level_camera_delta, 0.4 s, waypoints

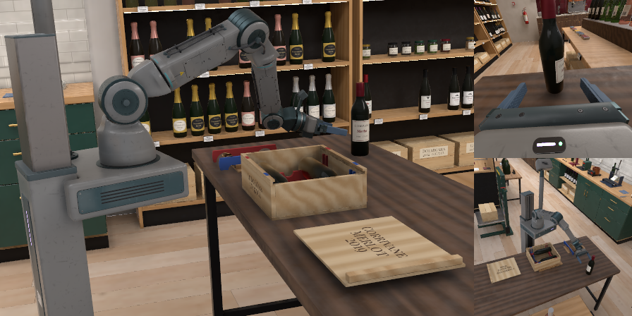R 303 392 1849, 93 28 23, 24 -1 -97, 110. Base. Camera 1306, -1 25 97, 100 5 0

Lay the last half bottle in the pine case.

R543519510500500500474 B500500500
